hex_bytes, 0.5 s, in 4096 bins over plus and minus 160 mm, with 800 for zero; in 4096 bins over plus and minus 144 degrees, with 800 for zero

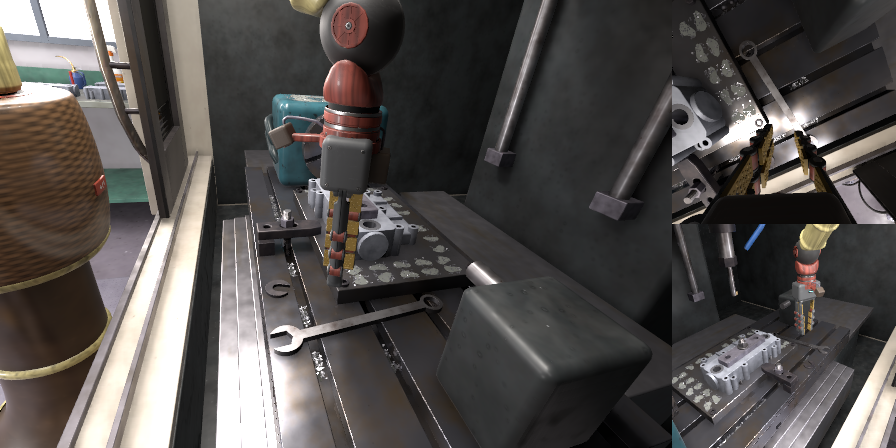R 23 254 367, 0 100 0, -13 0 -99, 34. Camera 359, 4 47 88, 100 -8 0

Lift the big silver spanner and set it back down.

843854A5D8047FF674BEC
